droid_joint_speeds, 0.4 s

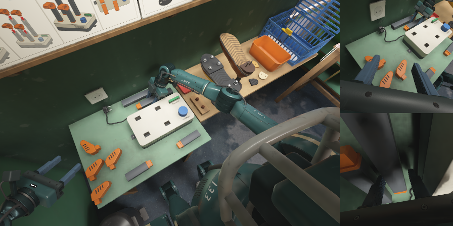R joints 70 -1 -68 30 -91 73 109, 603 31 25, -4 50 -86, -100 -7 1, 46. L joints 84 109 -81 114 -48 55 -52, 382 405 244, 55 -56 -61, -71 -70 0, 64. Torso joints 369. Base. Camera 169 149 797, 37 -21 -90, -45 -89 2

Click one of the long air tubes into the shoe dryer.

[-0.01, -0.02, -0.01, -0.03, 0.00, -0.02, -0.02, 0.58, 0.00, 0.00, 0.00, 0.00, 0.00, 0.00, 0.00, 0.42, 0.000, 0.000, 0.000, 0.000]
